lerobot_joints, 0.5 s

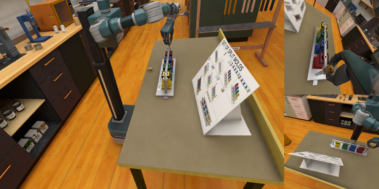R joints 103 -3 -104 79 114 -115 -167, 447 77 1008, 0 0 -100, -40 -92 0, 25, tips 15 27 124, 23 67 125, 7 68 124, -10 43 56, -22 41 51. Torso joints 690. Base. Camera 592 -1074 1481, -27 73 -62, 96 23 -14
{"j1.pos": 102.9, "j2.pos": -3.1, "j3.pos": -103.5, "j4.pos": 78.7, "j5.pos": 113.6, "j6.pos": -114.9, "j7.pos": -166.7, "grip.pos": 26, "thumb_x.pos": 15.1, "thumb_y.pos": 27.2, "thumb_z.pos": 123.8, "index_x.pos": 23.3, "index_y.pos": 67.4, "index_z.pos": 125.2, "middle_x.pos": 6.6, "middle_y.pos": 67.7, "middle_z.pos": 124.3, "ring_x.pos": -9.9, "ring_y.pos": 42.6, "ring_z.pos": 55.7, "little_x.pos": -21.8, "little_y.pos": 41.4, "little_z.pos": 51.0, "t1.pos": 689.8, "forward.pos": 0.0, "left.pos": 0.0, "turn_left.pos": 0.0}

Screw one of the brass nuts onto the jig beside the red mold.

{"j1.pos": 101.6, "j2.pos": -3.1, "j3.pos": -103.1, "j4.pos": 78.7, "j5.pos": 112.5, "j6.pos": -115.1, "j7.pos": -166.3, "grip.pos": 11, "thumb_x.pos": 16.2, "thumb_y.pos": 39.5, "thumb_z.pos": 120.7, "index_x.pos": 22.4, "index_y.pos": 60.4, "index_z.pos": 123.9, "middle_x.pos": 6.4, "middle_y.pos": 62.3, "middle_z.pos": 122.5, "ring_x.pos": -10.0, "ring_y.pos": 42.5, "ring_z.pos": 55.7, "little_x.pos": -21.4, "little_y.pos": 41.4, "little_z.pos": 51.1, "t1.pos": 689.7, "forward.pos": 0.0, "left.pos": 0.0, "turn_left.pos": 0.0}
